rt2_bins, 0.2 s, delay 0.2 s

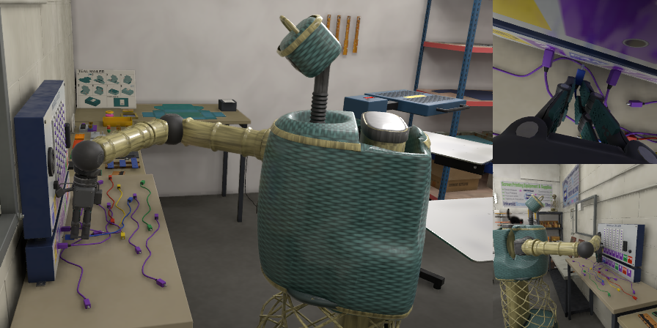R 697 143 61, 12 5 -99, 40 -91 0, 12. Base. Camera 46 1353 694, 14 -95 -30, -99 -16 5

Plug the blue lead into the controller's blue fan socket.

0 131 129 129 128 128 128 255 128 128 128
